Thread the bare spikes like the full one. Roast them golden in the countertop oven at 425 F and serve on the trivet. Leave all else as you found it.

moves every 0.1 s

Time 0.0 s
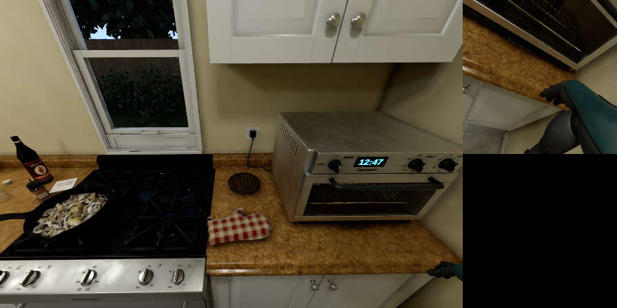C531 R636634296500600500527500596096t515488623i521606624m504606625r487607622l472604602e613523222 E516531

R499499499
hold
Ri501500500r500489501l500498501
Ri502500500m501500500r500458494l502476507
Rm502500500r502436467l506446496
Rm502500500r503448447l507439468
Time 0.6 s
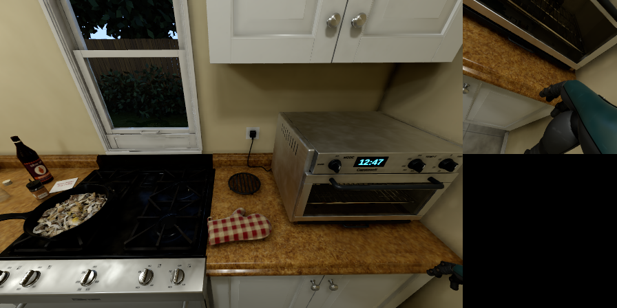C531 R636634296500600500527500596096t515488623i523605624m505606625r488564614l474578609e613523222 E516531

Ri501500500r502476456l504462454
Rl502488463
Rl500500483
Ri500498501r500501495l501500494
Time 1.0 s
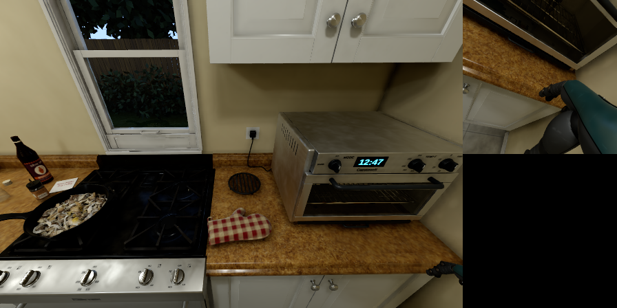C531 R636634296500600500527500596096t515488623i524605624m506606625r490540570l478539562e613523222 E516531

R498496499t500506501i500491501m500494500
R498492499t500511501i500486501m500488500
R498491499t500511501i500488500m500488500
R499494499t500513500i500490499m500488500
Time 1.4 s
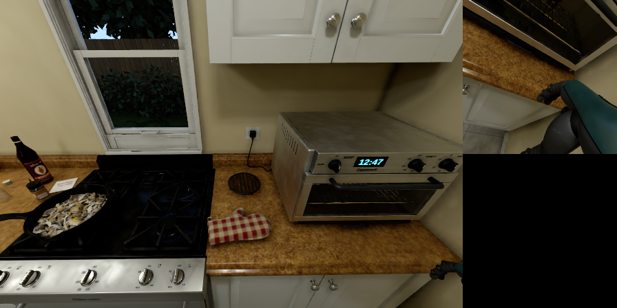C531 R636632296500600500527500596085t515496624i524594626m506598625r490540566l479539560e612521222 E516531

R499498499t500513500i500489500m500488500
Rt500513500i500488500m500488500
Rt500513500i500487500m500488500
Rt500511500i500488500m500488500
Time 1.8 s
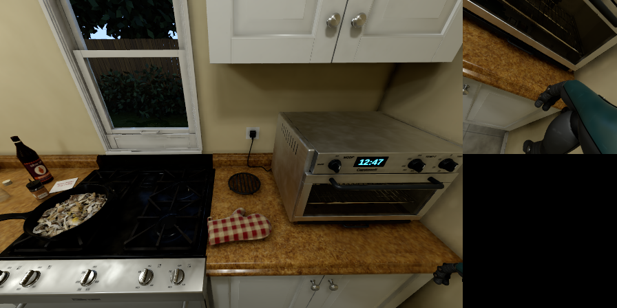C531 R636632296500600500527500596053t515513624i524578625m506581625r490540566l479539559e612521222 E516531

Rt500510500i500495500m500489500
R497498499t500502500i500496500m500495500
Rt500502500m500496500
Rt500499500i500499500m500499500
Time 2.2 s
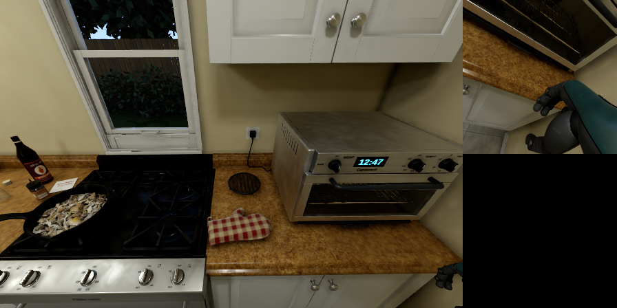C531 R635631296500600500527500596037t515520624i524571625m506572625r490540566l479539559e612521222 E516531

Rt501510498i500495499m500495498r500500498l500500499
Rt500502500i501500500m500499500r500500499l500500501
Rt500506499i500497499m500497499l500501500 B499499501
Rt499498501i500502501m500502501r500500501l500500501 B495493505
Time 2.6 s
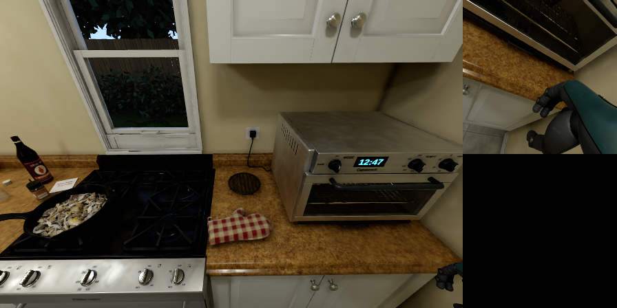C531 R635631296500600500527500596029t516525624i524569625m506569625r490540565l479539559e612521222 E516531

B487483514
B479472523
Rt500499500 B472465529
B470461531
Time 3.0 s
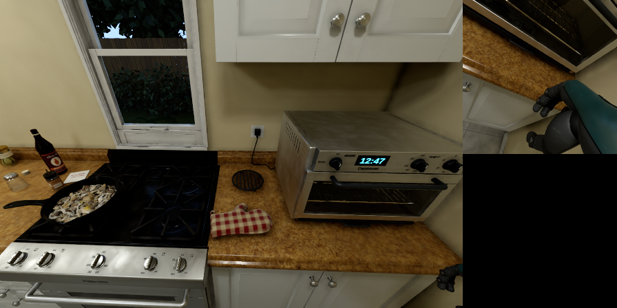C531 R636631295500600500527500596032t515523624i524570626m506570625r490540566l478539560e613521220 E516531

B471462530
B476467526
B483477519
B491489510
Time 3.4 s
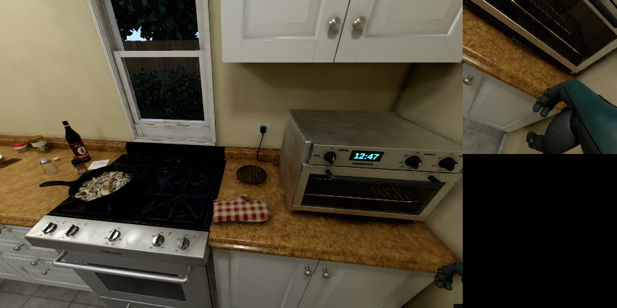C531 R635631296500600500527500596032t515523624i524570626m506570625r490540566l478539560e611521223 E516531

hold
hold
hold
hold
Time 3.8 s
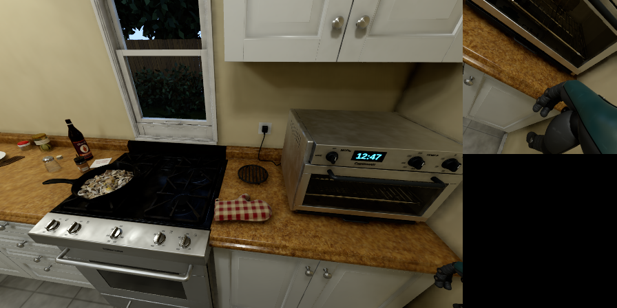C531 R635631296500600500527500596032t515523624i524570626m506570625r490540566l478539560e612521222 E516531

hold
hold
hold
hold
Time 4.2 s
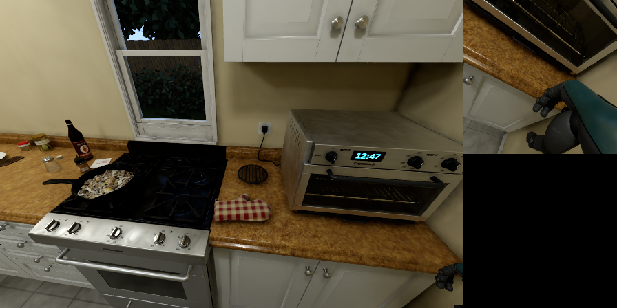C531 R635631296500600500527500596032t515523624i524570626m506570625r490540566l478539560e612521222 E516531

hold
hold
R499500499
R499503499e501507499
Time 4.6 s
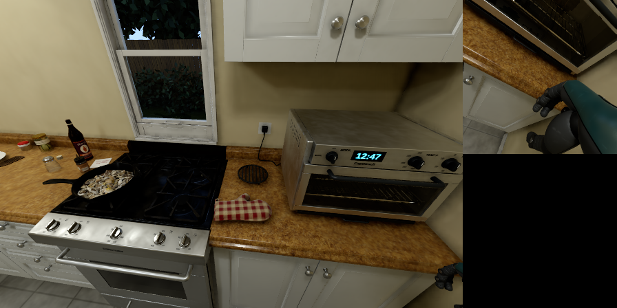C531 R635632296500600500527500596032t515523624i524570626m506570625r490540566l478539560e612521222 E516531

R499509499e501512499
R498515499e501518499
R498520499e502523499
R498525499e503528500
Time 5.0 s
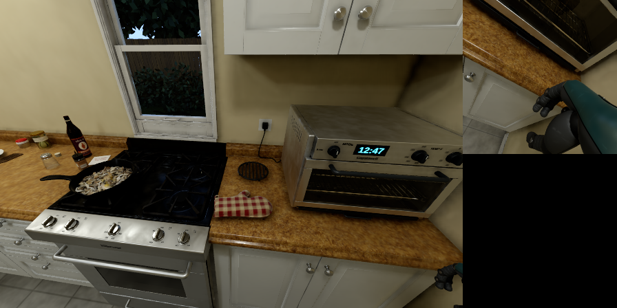C531 R635632296500600500527500596032t515523624i524570626m506570625r490540566l478539560e612520222 E516531

R499526499e503529500
R499525499e503528500
R499521500e502525499
R498520500e501524499
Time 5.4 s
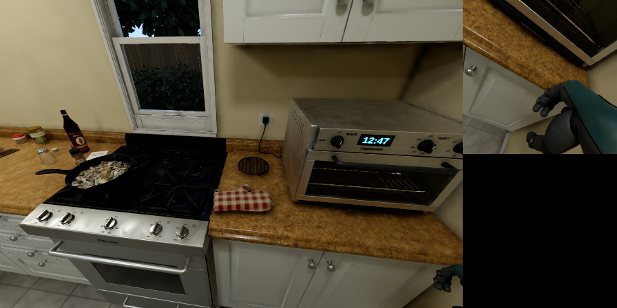C531 R636633296500600500527500596032t515523624i524570626m506570625r490540566l478539560e612521222 E516531

R498520499e501524499
R499520499e501523499
R499520499e501524499
R499521499e501525499
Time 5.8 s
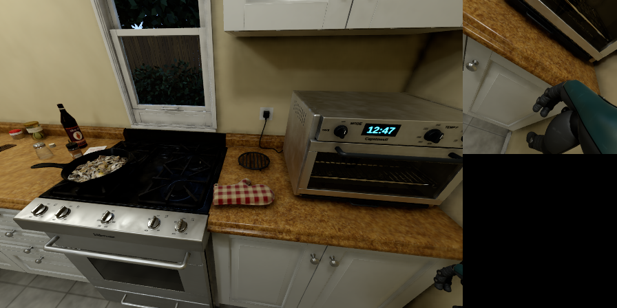C531 R636633296500600500527500596032t515523624i524570626m506570625r490540566l478539560e612521222 E516531

R498522499e501526499
R499523500e501526500
R499524500e502527500
R499522499e502525499
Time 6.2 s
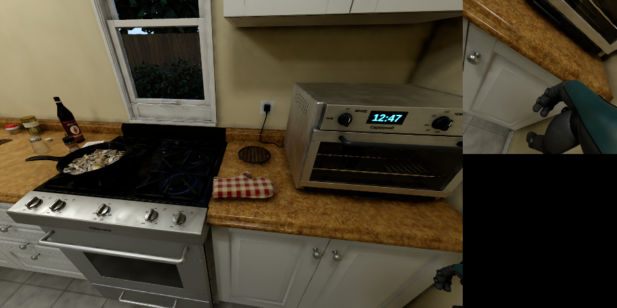C531 R636633296500600500527500596032t515523624i524570626m506570625r490540566l478539560e613521222 E516531

R498519499e501523499
R498518499e500522499
R499516500e499521499
R499512499e499517499
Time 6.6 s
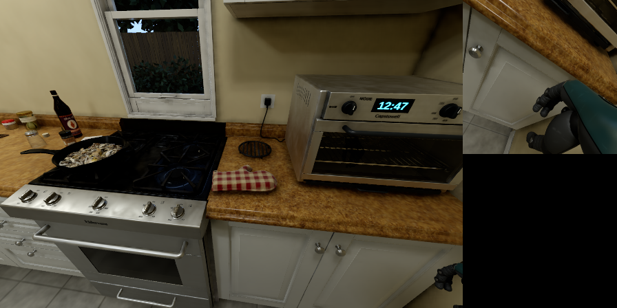C531 R636632296500600500527500596033t515523624i524570626m506570625r490540566l478539560e612520222 E516531

R499506499
hold
hold
hold
hold
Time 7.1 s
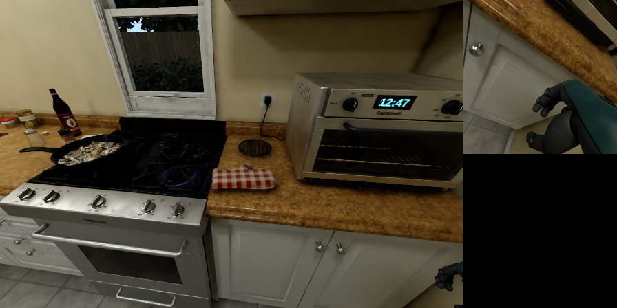C531 R636631296500600500527500596033t515523624i524570626m506570625r490540566l478539560e612521222 E516531

R499499500
R500498500501501500500
R501495501502504501500
R503493502504507503500
R505489504507510504500
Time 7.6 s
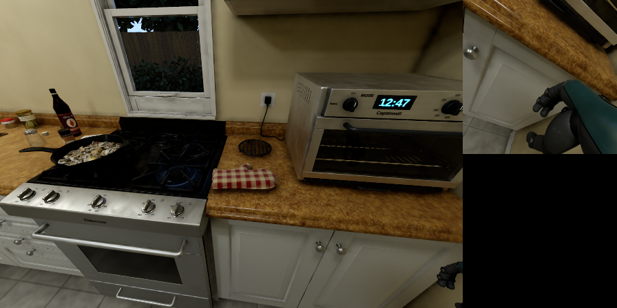C531 R636630296498600503532498595033t515523624i524570626m506570625r490540566l478539560e612521220 E516531

R507487505509513506500
R509484506510515507500
R511481507511518509500
R512480507513521511500
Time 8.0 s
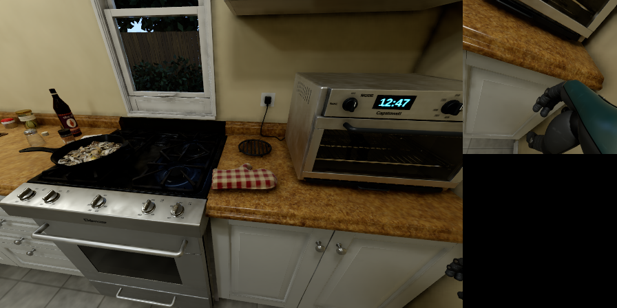C531 R640624300490598518552490585033t515523624i524570626m506570625r490540566l478539560e613523214 E516531

R512479506514523513500e504513476
R513479505515524515500
R513478506516525518500
R512479506517526521500e504518478
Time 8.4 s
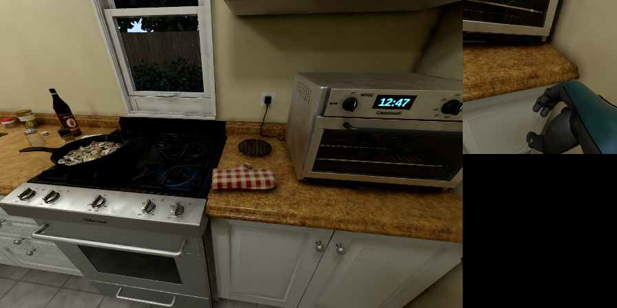C531 R646614303480588543579488560033t515523624i524570626m506570625r490540566l478539560e614527205 E516531

R510481506516526523500e505523478
R506483506516525525500e505526479
R502485507516524528500e504525483
R498486509516522530500e504526487
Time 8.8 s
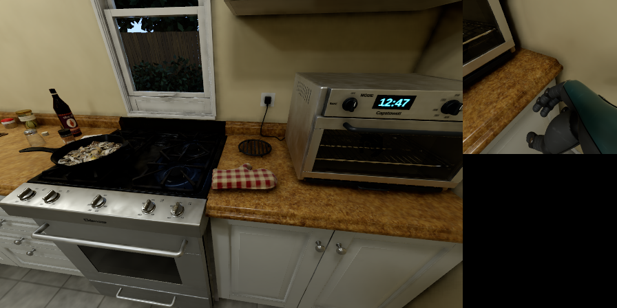C531 R649606307473566570596510527033t515523624i524570626m506570625r490540566l478539560e615537196 E516531

R496486512514520532500e504526489
R493485514513518533500e505529494
R491484514512515533500e504527496
R490483515510512530500e504525500
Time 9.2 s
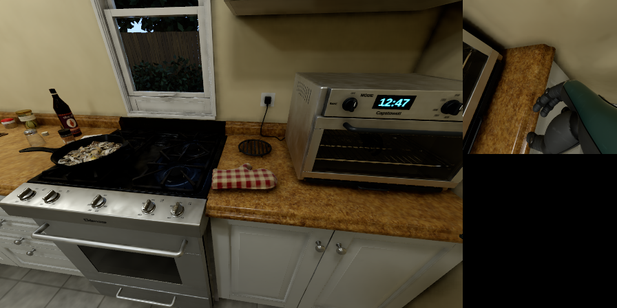C531 R647599313469537588586550509033t515523624i524570626m506570625r490540566l478539560e617548192 E516531

R488481515507508528500e504523503
R484479517506504527500e504521505
R479477518507501526500e504518508
R476475519506499525500e504517510
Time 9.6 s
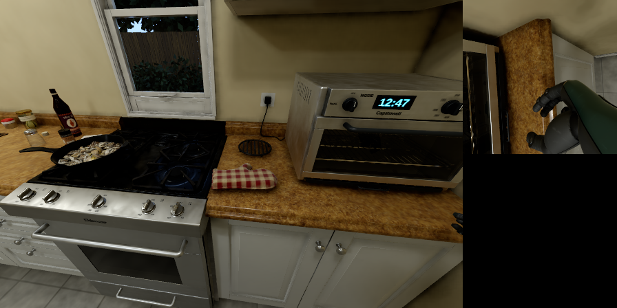C531 R642590320466515593561579510033t515523624i524570626m506570625r490540566l478539560e618556194 E516531

R473472519506497523500
R472469517506495521500
R471468515506493519500
R472468513505492517500e504509513
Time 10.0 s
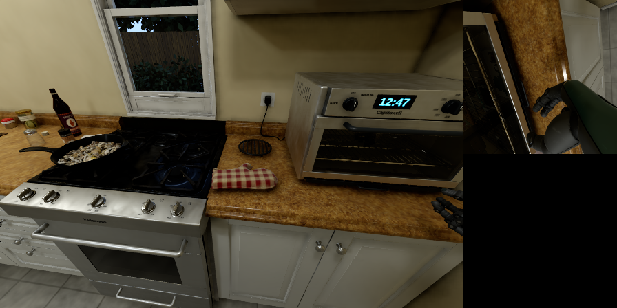C531 R632579326460498592536591518033t515523624i524570626m506570625r490540566l478539560e620561199 E516531

R474468511505492515500
R476470509504492513500
R478474506504493511500
R482477504503494508500
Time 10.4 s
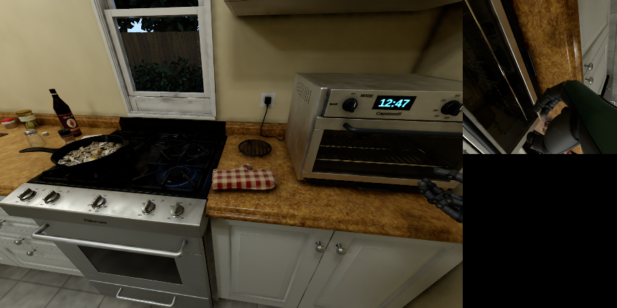C531 R621566331451481585512595528033t515523624i524570626m506570625r490540566l478539560e621565204 E516531

R486482503502495506500
R489487502502496504500
R493493501
R496497499501499501500
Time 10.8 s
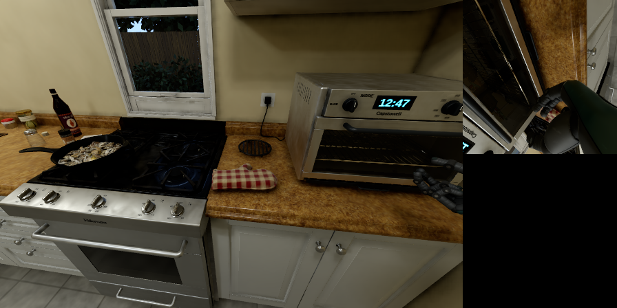C531 R617560332448476582505595530033t515523624i524570626m506570625r490540566l478539560e621566206 E516531

hold
hold
hold
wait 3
R499500499
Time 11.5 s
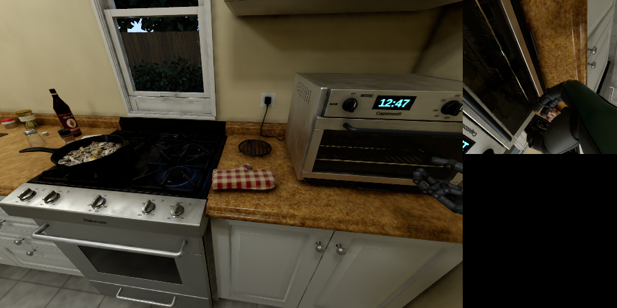C531 R617560332448475582504595531033t515523624i524570626m506570625r490540566l478539560e621566206 E516531

hold
hold
hold
R500494514
R501490527
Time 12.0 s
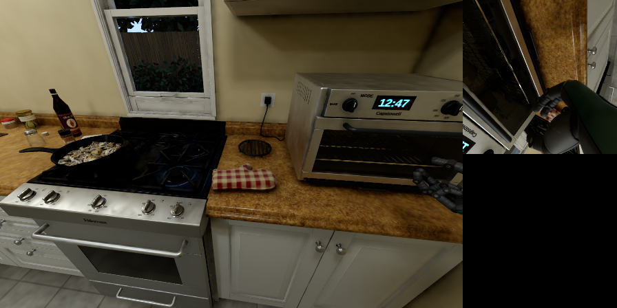C531 R617560333448476582504595531033t515523624i524570626m506570625r490540566l478539560e621568208 E516531

R502489534
R502490529
R500493516
hold
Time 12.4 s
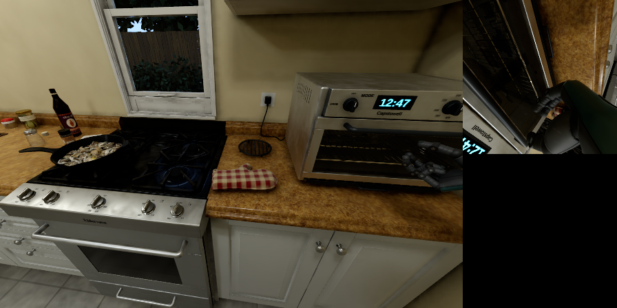C531 R619556344448475582504595531033t515523624i524570626m506570625r490540566l478539560e621573222 E516531

hold
hold
hold
R498499500
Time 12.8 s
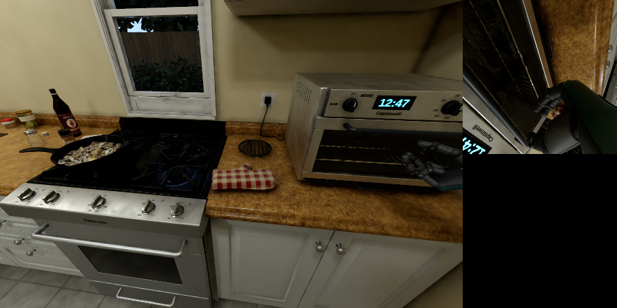C531 R619556344448475582504595531033t515523624i524570626m506570625r490540566l478539560e621573222 E516531

Re498510506
Re496519509
Re495522512
Re494521513
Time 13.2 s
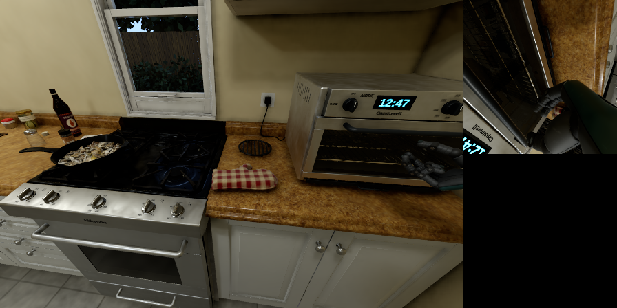C531 R619556345448475582504595531033t515523624i524570626m506570625r490540566l478539560e620578225 E516531

Re493521514
Re492522516
Re490523518
Re490520518
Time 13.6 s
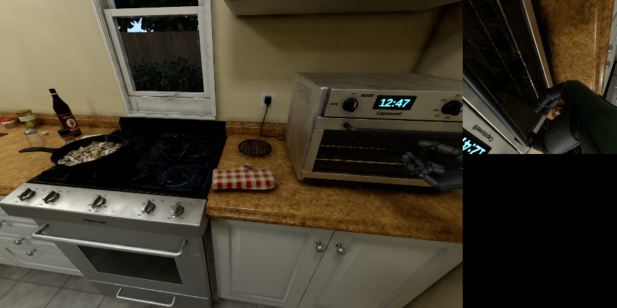C531 R619556344448476582504595531033t515523624i524570626m506570625r490540566l478539560e617587231 E516531

hold
hold
hold
hold
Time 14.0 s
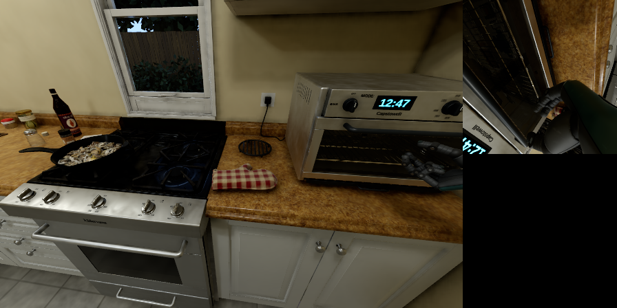C531 R619556344448476582504595531033t515523624i524570626m506570625r490540566l478539560e615590234 E516531

hold
R502496509t500501500i500499500m500499500
R506492518
R508489526
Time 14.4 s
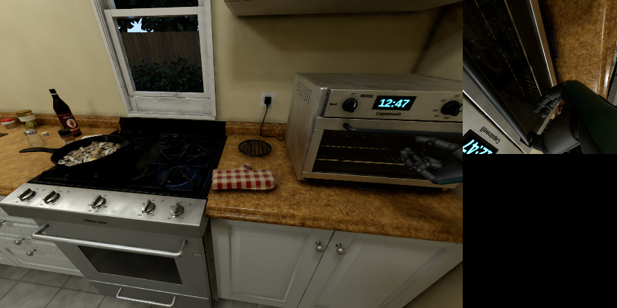C531 R621554349448475582504595531031t515524624i524569626m506570625r490540566l478539560e615589238 E516531

R508489527
R505489525
R503491521
R501492519
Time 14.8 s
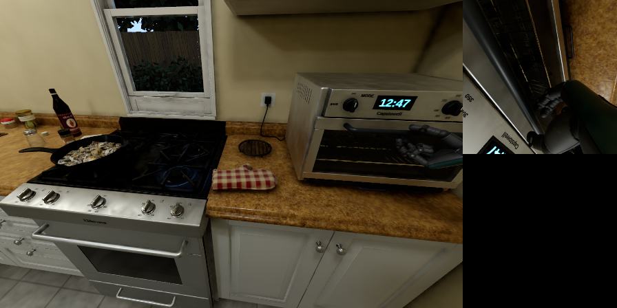C531 R624550359448475582504595531031t515524624i524569626m506569625r490540566l478539560e612583250 E516531

R501493516
R500495510
R499498503
hold
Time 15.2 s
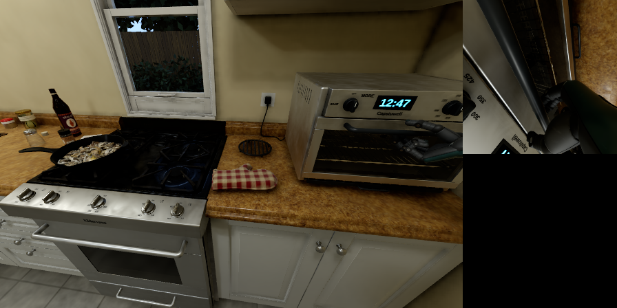C531 R624549363448475582504595531031t515524624i524569626m506569625r490540566l478539560e611580255 E516531

hold
hold
Rt500502500i500496500m500497500
Rt500505500i500493500m500495500
hold
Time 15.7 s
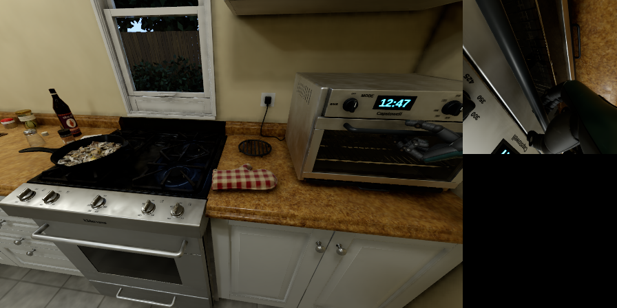C531 R624549363448475582504595531026t515526624i524566626m506567625r490540566l478539560e611581255 E516531

Rt500504500i500493499m500495500
Rt500504500i500493499m500495500
Rt500504500i500494500m500495500
Rt500504500i500496500m500495500
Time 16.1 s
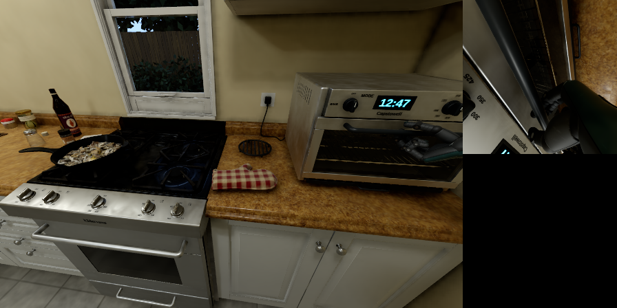C531 R624549363448475582504595531014t515531624i524558625m506561625r490540566l478539560e611581255 E516531

Rt500504500i500495500m500495500
Rt500504500i500494500m500495500
Rt500504500m500495500
Rt500505500m500495500
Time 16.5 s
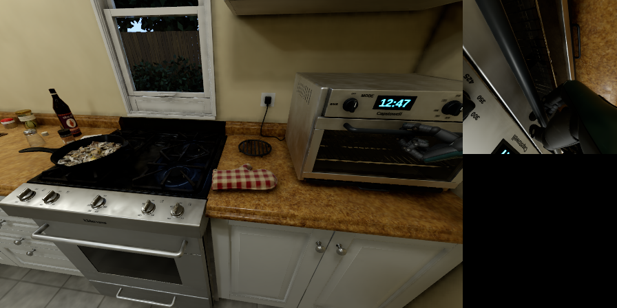C531 R624549363448475582504595531005t515535624i524553626m506556626r490540566l478539560e611581255 E516531

Rt500505500m500499500
Rt500505500
Rt500505498i499496499m500496498
Rt501516494i497491497m499489495r500500498l501500498
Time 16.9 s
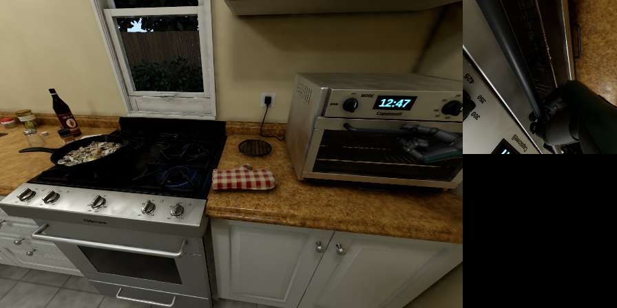C531 R624549363448475582504595531000t515539625i524552626m506555626r490540566l478539560e611581255 E516531

Rt503526487i495484493m499484491r500500497l501500497
Rt504530485i495482491m499485491
Rt504529485m500486492r500500497l501500497
Rm500486492r500500497
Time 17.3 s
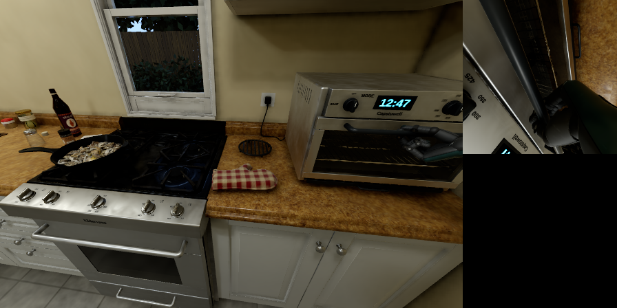C531 R624549363448475582504595531000t514543622i522548625m505550624r490540562l479539556e611581255 E516531

Rt506529484i495484492m499485491l501500497
Rm500485491r500500497
Rt506528485l500500498
R499501497r500501497l500500498
R498503489l500501498
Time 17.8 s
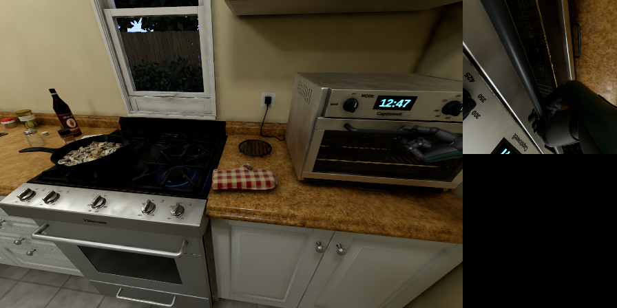C531 R624549363448475582504595531000t515544622i524548625m506549624r490540559l479539554e611581255 E516531

R497507479r500501498
R496511470r500501498l500501499
R496515466l500501499
R496521462
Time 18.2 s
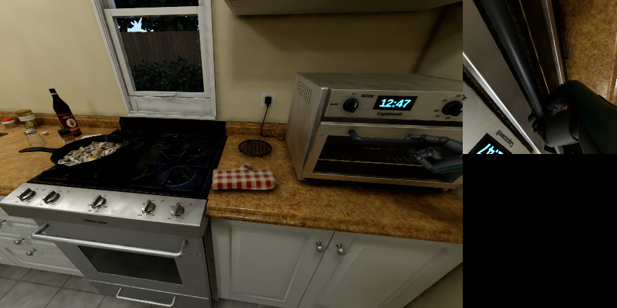C531 R623552353449475582504595531000t515544622i524548625m505549624r490541557l479540552e614586244 E516531

R496526459t505527486i494484492r499502499l500501499
R496531459
R497534462l500501500
R497537466i495482491
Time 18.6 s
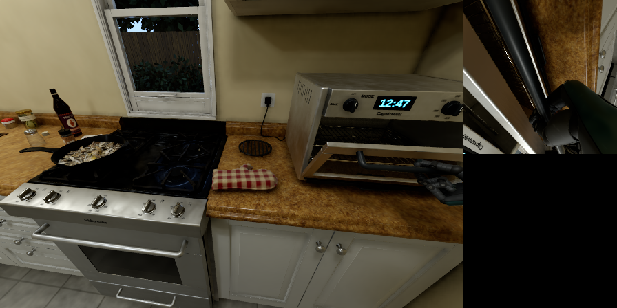C531 R621562340448475582504595531000t515545622i523548625m505548623r490543556l478541551e615594225 E516531

R497540469
R497542472i495481490
R498543475500500500500
R498545479
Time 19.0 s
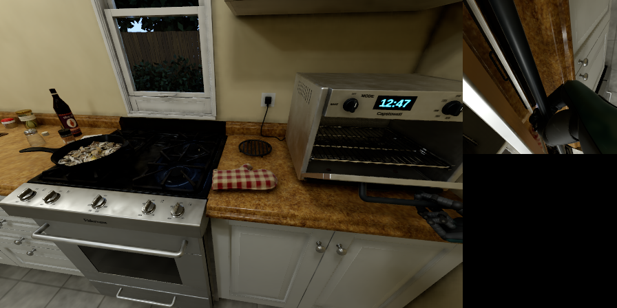C531 R620581327448476582504595531000t514546622i523548625m505548623r490543556l478542551e611602210 E516531

R498546483
R498547488t505525487
R499546491i494481490
R499540494
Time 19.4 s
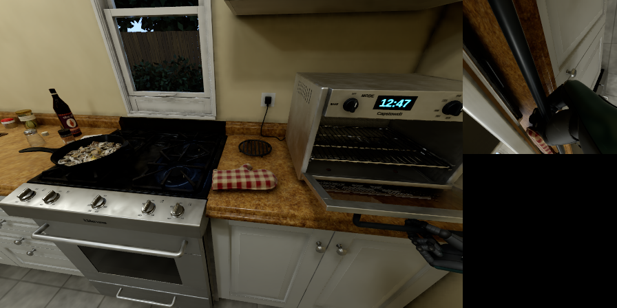C531 R619600323448475582503595531000t515546622i523549625m505548623r490543556l478542551e604612205 E516531

R499531496
R499518496
hold
hold
